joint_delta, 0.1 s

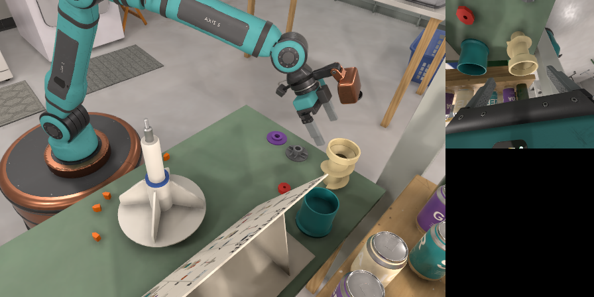R joints -15 22 84 -12 38 19, 977 217 185, 60 3 -80, -5 100 0, 108. Base. Camera 1092 -475 724, -39 61 -69, 84 55 2

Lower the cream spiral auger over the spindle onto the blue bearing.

R496515478499504503500
